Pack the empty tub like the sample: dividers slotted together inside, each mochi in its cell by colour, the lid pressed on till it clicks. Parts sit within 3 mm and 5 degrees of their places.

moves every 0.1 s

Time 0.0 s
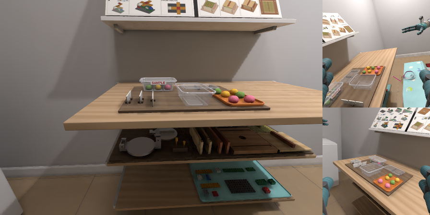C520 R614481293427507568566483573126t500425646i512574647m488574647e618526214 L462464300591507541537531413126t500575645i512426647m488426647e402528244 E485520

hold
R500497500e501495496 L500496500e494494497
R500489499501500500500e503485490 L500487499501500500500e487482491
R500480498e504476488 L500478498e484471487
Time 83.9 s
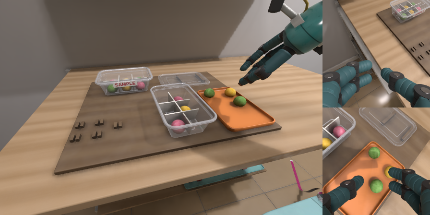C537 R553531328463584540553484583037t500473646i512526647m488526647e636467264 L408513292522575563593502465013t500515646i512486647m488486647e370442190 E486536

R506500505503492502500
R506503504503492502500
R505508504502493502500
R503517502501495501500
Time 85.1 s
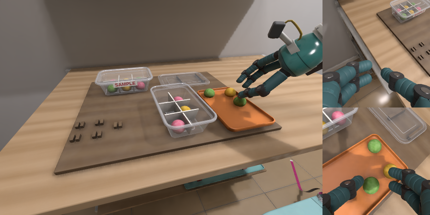C537 R555541330455580539542481589037t500473646i512526647m488526647e637470262 L408513292522575563593502465013t500515646i512486647m488486647e370442190 E486536

R499506498
R499510497
R499512498
R499512499
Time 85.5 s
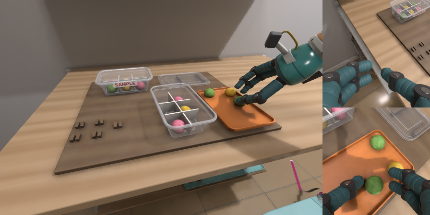C537 R555545329455580539542481589037t500473646i512526647m488526647e637473262 L408513292522575563593502465013t500515646i512486647m488486647e370442190 E486536

R500510500
R500507500
R500504500
hold
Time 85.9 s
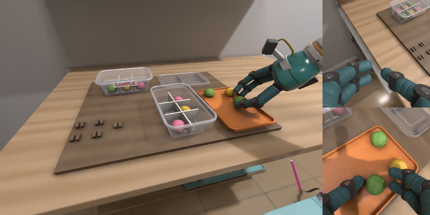C537 R555548329455580539542481589037t500473646i512526647m488526647e637476262 L408513292522575563593502465013t500515646i512486647m488486647e370442190 E486536

hold
Rt500505500i500496500m500496500
Rt500506500i500495500m500495500
Ri500495500m500495500
Rt500504500i500495500m500495500
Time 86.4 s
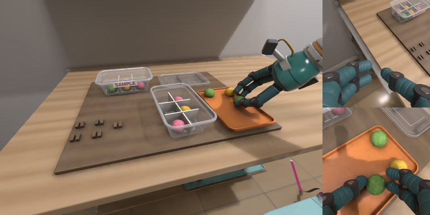C537 R555548329455580539542481589027t500478646i512522647m488522647e637476262 L408513292522575563593502465013t500515646i512486647m488486647e370442190 E486536

Rt500503499i500498499m500498499
Rt500506498i500496499m500496499
hold
hold
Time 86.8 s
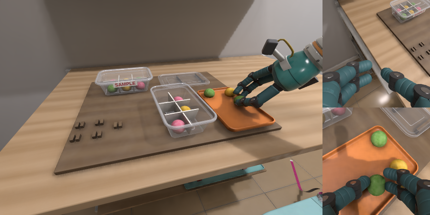C537 R555548329455580539542481589019t500482644i512518646m488519646e637476262 L408513292522575563593502465013t500515646i512486647m488486647e370442190 E486536

hold
R500495500t500502500i500499500
R500489500m500498500
R500479500i500499500
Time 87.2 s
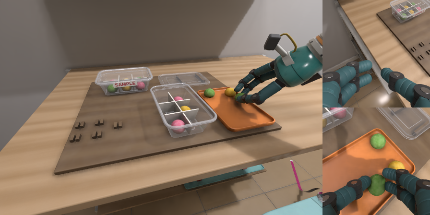C537 R555545329455580539542481589018t500483645i512517646m488519646e637474262 L408513292522575563593502465013t500515646i512486647m488486647e370442190 E486536

R498472500m500497500
R490473500500497500500
R479478499500494500500m500498499
R466487499500491501500t500500501
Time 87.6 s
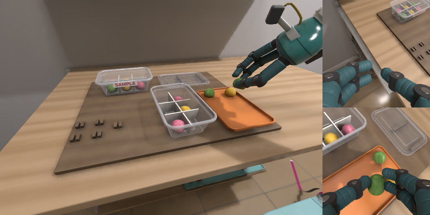C537 R548534329452580536537481591017t500483645i512517646m488518646e636469264 L408513292522575563593502465013t500515646i512486647m488486647e370442190 E486536

R455495498500489501500i500501501m500499500e483526525
R452500498500488500500
R452500498500488500500
R451501498500488500500i500499500
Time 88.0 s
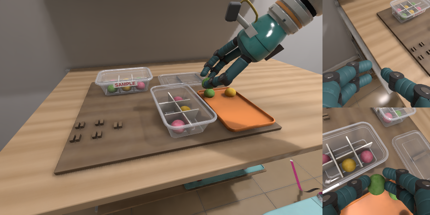C537 R527533327446580527520481596019t500482646i512518647m488519647e627482275 L408513292522575563594502465013t500515646i512486647m488486647e370442190 E486536

R450500498500487500500
R450501498500487500500
R453502498500488500500
R464505498500491500500
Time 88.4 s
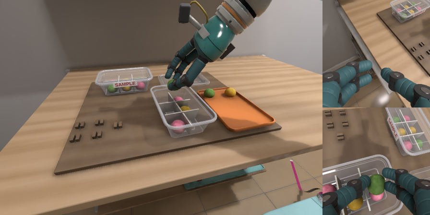C537 R506534326442580516501481598018t500482646i512517647m488519647e611491288 L408513292522575563594502465013t500515646i512486647m488486647e370442190 E486536

R477508499500494501500
R489509500
R497507500
R500504500
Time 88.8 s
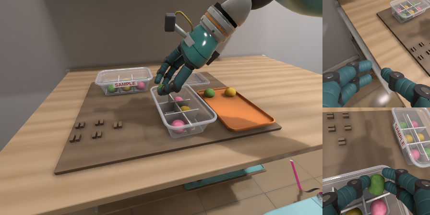C537 R502537326441579514497481598018t500482646i512517647m488519647e606495290 L408513292522575563593502465013t500515646i512486647m488486647e370442190 E486536

hold
hold
hold
R502502500
